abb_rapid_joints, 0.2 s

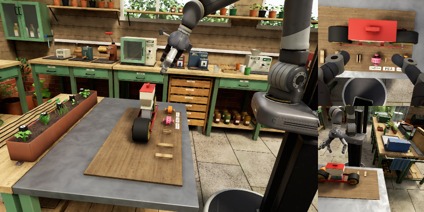R joints -32 4 -26 113 -5 46 69, 597 84 325, 40 9 -91, 21 -98 -1, 79, tips 0 -52 176, 30 124 157, 0 50 178, -30 125 157. Torso joints 769. Camera 349 984 500, 26 -89 -37, -95 -30 6
MoveAbsJ [-32.4,3.7,-25.6,113.3,-5.5,46.1,69.0], vmax, fine, tool0;
g_MoveTo 78.8;
Set_thumb [0.0,-52.2,175.7];
Set_index [30.3,124.1,157.2];
Set_middle [0.0,49.9,177.9];
Set_ring [-30.3,124.6,156.7];
Set_torso [769.4];

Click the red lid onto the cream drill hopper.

Stop;
